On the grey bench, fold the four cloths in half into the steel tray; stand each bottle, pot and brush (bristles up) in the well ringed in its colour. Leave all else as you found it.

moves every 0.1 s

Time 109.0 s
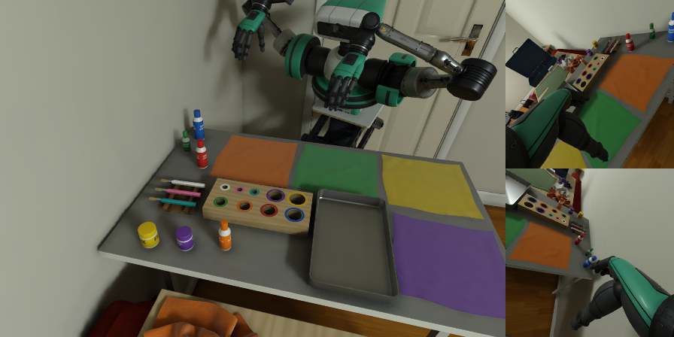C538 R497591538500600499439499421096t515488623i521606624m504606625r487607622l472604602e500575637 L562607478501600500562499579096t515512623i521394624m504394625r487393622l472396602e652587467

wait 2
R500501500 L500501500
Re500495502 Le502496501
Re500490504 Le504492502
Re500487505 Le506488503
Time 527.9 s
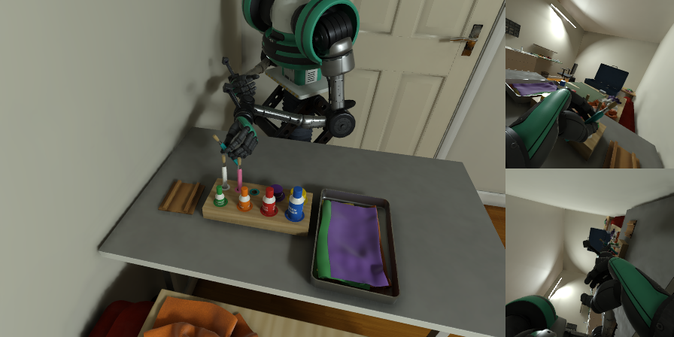C538 R496609520569452446446514417018t515530625i521563625m504563625r487563621l472566610e521627637 L479627436444536426433532567007t515464624i521442625m504442624r488443621l473445609e572635493

L524499495494492513500
L525499492494492513500
L526500490494492514500
L526501488494492514500
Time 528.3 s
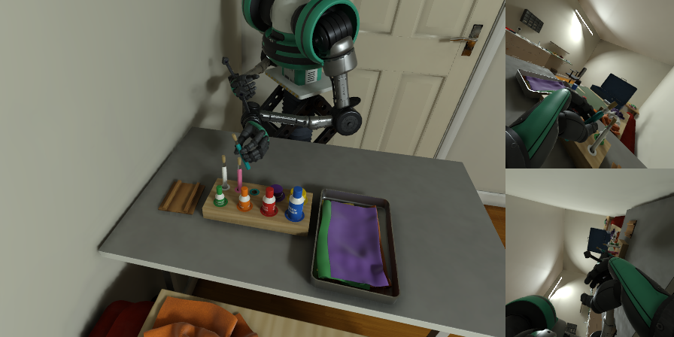C538 R496609520569452446446514417018t515530625i521563625m504563625r487563621l472566610e521627637 L488626433447521418422525557007t515464624i522442625m504442624r488443622l473445609e578634494

L526501487494492513500
L523500485494492513500
L515501479496493511500e499500493
L505501474497495507500
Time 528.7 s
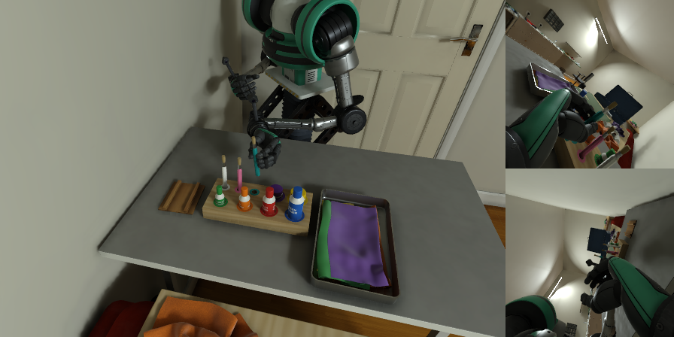C538 R496609520569452446446514417018t515530625i521563625m504563625r487563621l472566610e521627637 L499626425454504411412512546007t515464624i522442625m504442624r488443622l473445609e580633493

L498502472498497504500
L495504476
L495507484500499501500
L497509492
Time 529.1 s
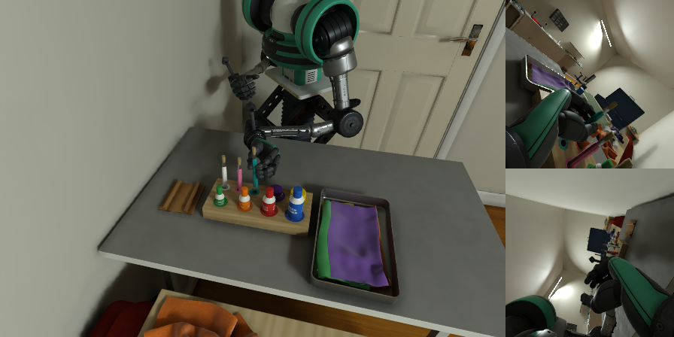C538 R496609520569452446446514417018t515530625i521563625m504563625r487563621l472566610e521627637 L498628415457500410410509543007t515464624i522442625m504442624r488443622l473445609e576634489

L499507498
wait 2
L500500500
hold
L499501500
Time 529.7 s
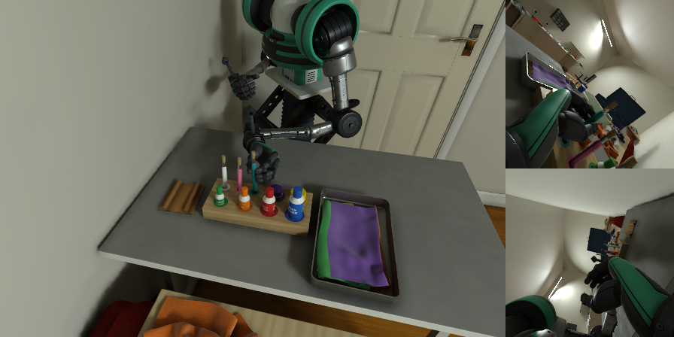C538 R496610520569452446446514417018t515530625i521563625m504563625r487563621l472566610e521627637 L497630415457500410410509543007t515464624i522442625m504442624r488443622l473445609e575634489

L498502500
L498503500
L499504500
L500504500
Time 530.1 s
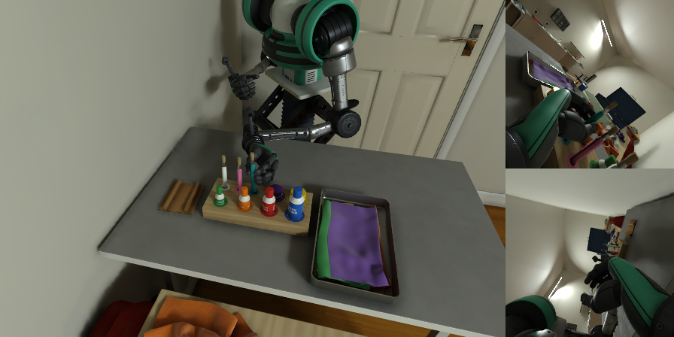C538 R496610520569452446446514417018t515530625i521563625m504563625r487563621l472566610e521627637 L497631415457500410410509543007t515464624i522442625m504442624r488443622l473445609e574634489

L501504500
L501504500
L500504500
L500504500
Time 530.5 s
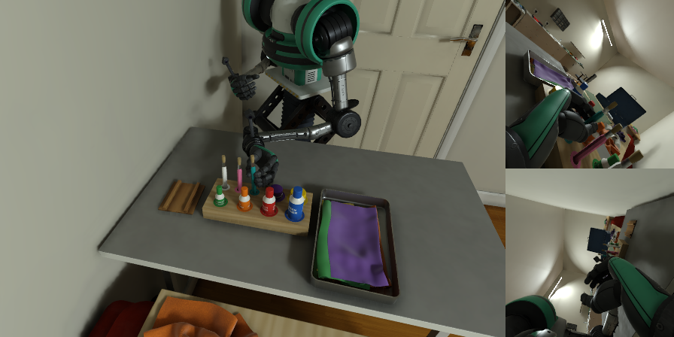C538 R496609520569452446446514417018t515530625i521563625m504563625r487563621l472566610e521627637 L497633415457500410410509543007t515464624i522442625m504442624r488443622l473445609e574634490

L500504500
L500505500
L500504500
L500503500
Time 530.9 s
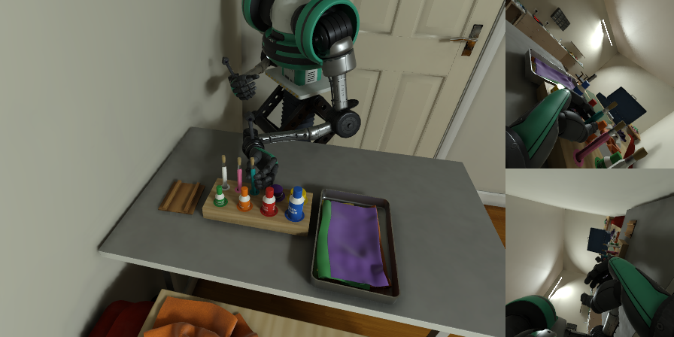C538 R496609520569452446446514417018t515530625i521563625m504563625r487563621l472566610e521627637 L497635415457500410410509543007t515464624i522442625m504442624r488443622l473445609e574635490

L500502500
hold
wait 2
Lt500494498i499504499m500501500
Lt501500500i500501500m500501500r500501500
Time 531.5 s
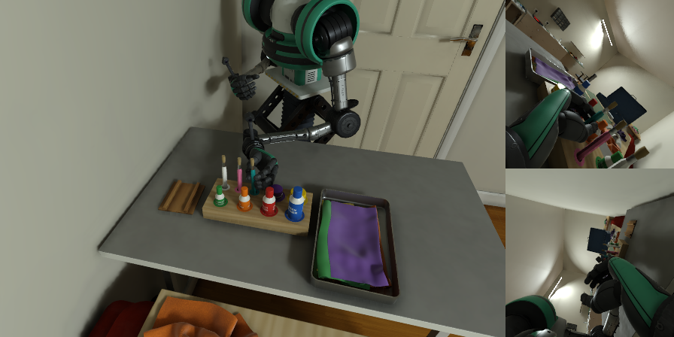C538 R496610520569452446446514417018t515530625i521563625m504563625r487563621l472566610e521627637 L497635415457500410410509543008t515465624i521442626m504442625r488443622l473445609e574635490

Lt500501500i500499500m500499500r500499500l500499500
Lt500501500i500498500m500498500r500498500l500498500
Lt500501500i500497500m500497500r500497500l500497500
Lt500502500i500497500m500497500r500497500l500496500
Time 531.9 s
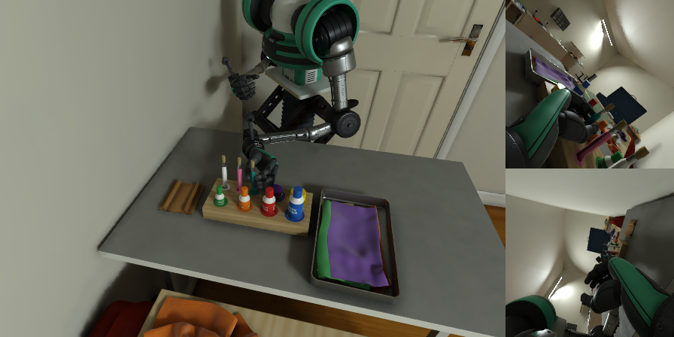C538 R496610520569452446446514417018t515530625i521563625m504563625r487563621l472566610e521627637 L497635415457500410410509543012t516467624i521439626m504440625r487441622l473443609e574635490

Lt500504500i500496500m500497500r500494500l500494500
Ll500492500
Lt499502500i500499500m500498501
hold
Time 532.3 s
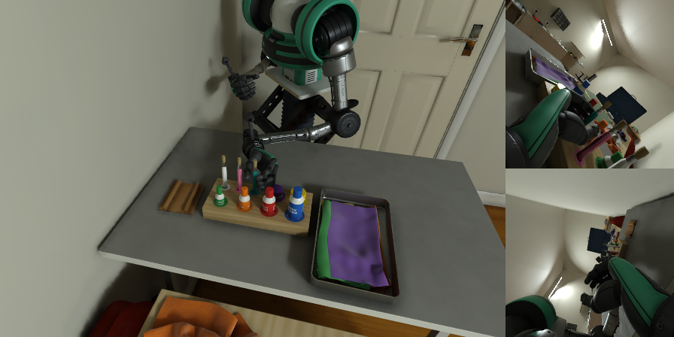C538 R496610520569452446446514417018t515530625i521563625m504563625r487563621l472566610e521627637 L497635415457500410410509543018t515470624i521436626m504437625r488436622l473435609e574635490

Lm500499500
hold
hold
hold
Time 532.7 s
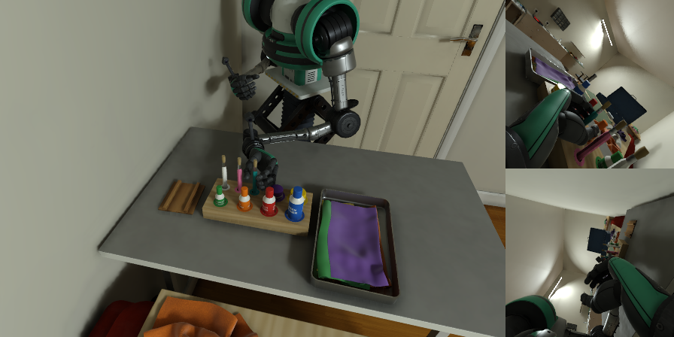C538 R496609520569452446446514417018t515530625i521563625m504563625r487563621l472566610e521627637 L497635415457500410410509543019t515470624i521436626m504436625r488436622l473434609e574635490

L502499503
L504497507
L505494512
L506492514
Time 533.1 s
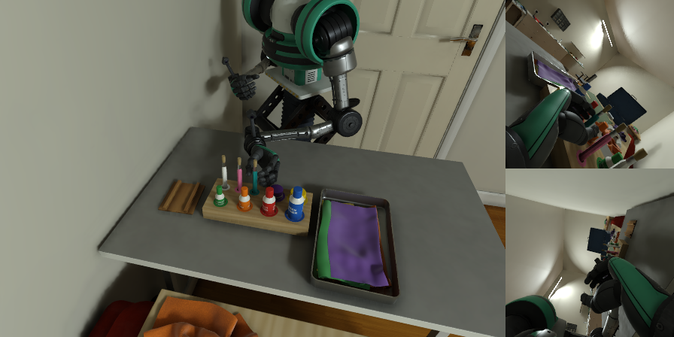C538 R496610520569452446446514417018t515530625i521563625m504563625r487563621l472566610e521627637 L498633418457500410410509543019t515470624i521436626m504436625r487436622l473434609e576634491

L507492516
L508492516e511496504
L508492516
L507492515
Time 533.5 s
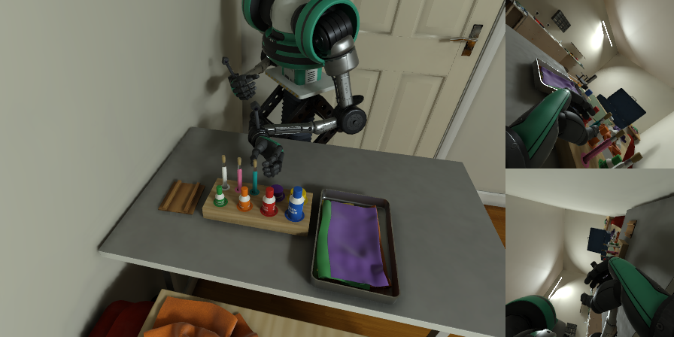C538 R496609520569452446446514417018t515530625i521563625m504563625r487563621l472566610e521627637 L502630425457500410410509543019t515470624i521436626m504436625r487436622l473434609e580633494

L506494513
L504495510
hold
hold
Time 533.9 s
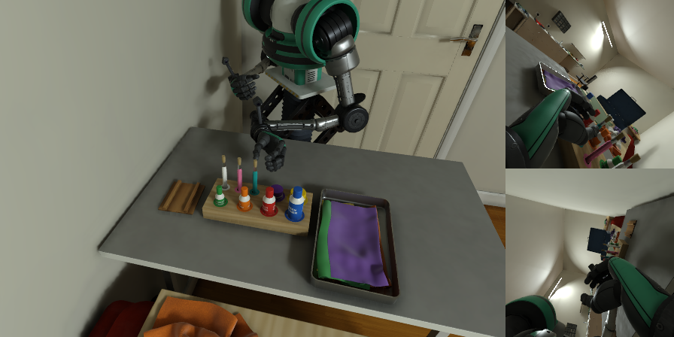C538 R496610520569452446446514417018t515530625i521563625m504563625r487563621l472566610e521627637 L503629428457500410410509543019t515470624i521436626m504436625r487436622l473434609e582632496

hold
hold
Rt500498500i500502500m500503500r500503500l500502500 L500496501500501499500t500502500i500497500m500497501r500498500l500497500
Rt500492500i500508500m500508500r500509500l500508500 L501493502500501498500t500508500i500492500m500492501r500492500l500492500
Rt500487500i500513500m500514500r500511500l500512500 L501489503501501497500t500513500i500487500m500487500r500489500l500488500
